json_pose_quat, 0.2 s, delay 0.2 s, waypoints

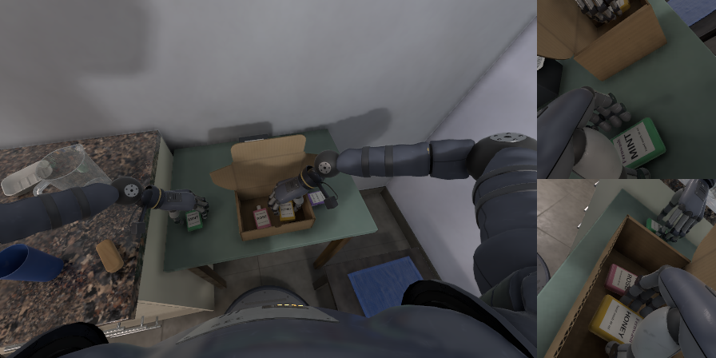R 409 -96 49, -6 0 -100, -3 100 0, 45, tips 15 15 124, 21 75 126, 4 75 125, -13 74 122, -28 71 109. L 423 216 26, -5 -1 -100, -23 97 0, 62, tips 15 -8 125, 21 -85 126, 4 -85 126, -12 -86 122, -27 -86 110. Base. Head -6 56. Camera 121 -8 669, 56 -6 -83, -11 -99 0
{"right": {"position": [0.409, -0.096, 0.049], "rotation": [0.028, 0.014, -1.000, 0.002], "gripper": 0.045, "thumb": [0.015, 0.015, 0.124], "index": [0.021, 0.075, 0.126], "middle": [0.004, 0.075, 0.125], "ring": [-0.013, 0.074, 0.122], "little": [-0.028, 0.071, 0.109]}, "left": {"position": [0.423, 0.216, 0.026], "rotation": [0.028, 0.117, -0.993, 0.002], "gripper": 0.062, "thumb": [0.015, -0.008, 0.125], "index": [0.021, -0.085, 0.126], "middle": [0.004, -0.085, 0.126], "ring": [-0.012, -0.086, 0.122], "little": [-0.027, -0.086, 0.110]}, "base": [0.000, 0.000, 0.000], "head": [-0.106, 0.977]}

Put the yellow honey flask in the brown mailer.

{"right": {"position": [0.409, -0.096, 0.020], "rotation": [0.026, 0.012, -1.000, 0.000], "gripper": 0.047, "thumb": [0.015, 0.013, 0.124], "index": [0.021, 0.076, 0.126], "middle": [0.004, 0.076, 0.125], "ring": [-0.013, 0.076, 0.122], "little": [-0.028, 0.073, 0.109]}, "left": {"position": [0.424, 0.216, 0.017], "rotation": [0.028, 0.113, -0.993, 0.004], "gripper": 0.050, "thumb": [0.015, -0.013, 0.125], "index": [0.021, -0.079, 0.126], "middle": [0.004, -0.077, 0.126], "ring": [-0.012, -0.077, 0.122], "little": [-0.028, -0.086, 0.109]}, "head": [-0.109, 0.977]}
